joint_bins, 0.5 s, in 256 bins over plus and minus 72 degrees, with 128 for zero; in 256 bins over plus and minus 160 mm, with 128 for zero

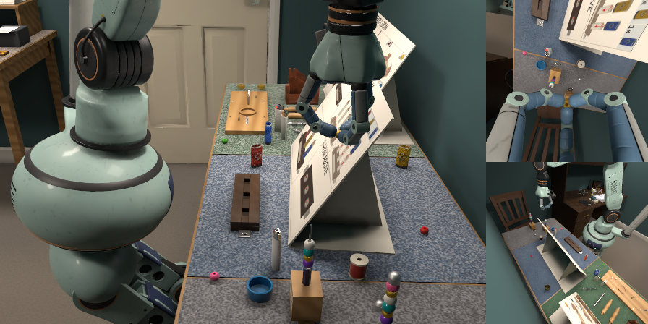R joints 64 18 91 10 67 -31, 224 -441 269, 1 1 -100, 80 -60 0, 9, tips 0 -13 131, 10 6 132, -11 6 132. Torso joints 248. Base. Camera -106 -951 548, 30 83 -47, 94 -34 0

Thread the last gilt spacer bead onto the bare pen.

138 139 136 130 112 115 0 128 128 128 128 128 128 128 128 128 128 128 128 128
